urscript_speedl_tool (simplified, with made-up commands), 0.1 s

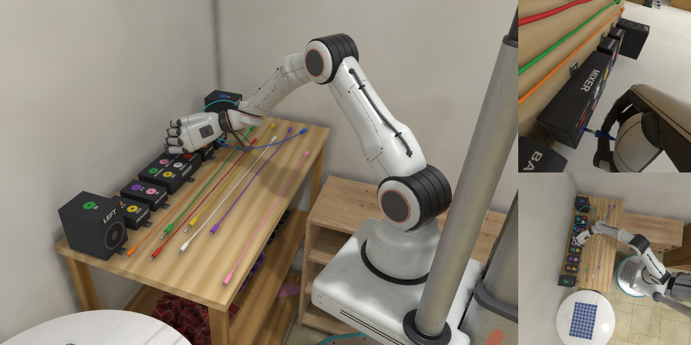R -287 686 1230, -77 36 53, -56 0 -83, 0, tips 24 51 155, 27 78 157, 10 65 88, -15 62 78, -32 60 71. Base. Camera 1620, 0 55 84, 100 -1 0

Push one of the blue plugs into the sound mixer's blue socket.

speedl(in_tool([0.012, -0.002, 0.012, 0.00, 0.00, 0.00]), a=5)
rq_move(255)
set_thumb([0.000, 0.000, 0.000])
set_index([0.003, -0.010, -0.005])
set_middle([0.000, 0.000, 0.000])
set_ring([0.000, 0.000, 0.000])
set_little([0.000, 0.000, 0.000])
set_base([0.000, 0.000, 0.00])
